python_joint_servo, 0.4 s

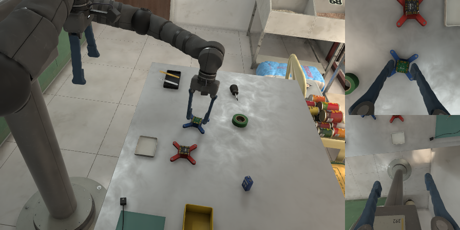R joints 110 33 -74 124 -105 127 -134, 327 -94 321, 0 0 -100, 9 -100 0, 124. L joints 77 17 -78 56 -125 102 -96, 660 87 34, -5 -21 -98, -98 20 1, 48. Camera 627 -699 730, -6 74 -67, 99 14 7
right.servo_j([1.928, 0.582, -1.284, 2.172, -1.829, 2.221, -2.332])
right.gripper.move(0.124)
left.servo_j([1.337, 0.294, -1.360, 0.975, -2.188, 1.777, -1.672])
left.gripper.move(0.048)

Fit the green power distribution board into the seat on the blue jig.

left.servo_j([1.359, 0.300, -1.362, 0.989, -2.182, 1.798, -1.670])
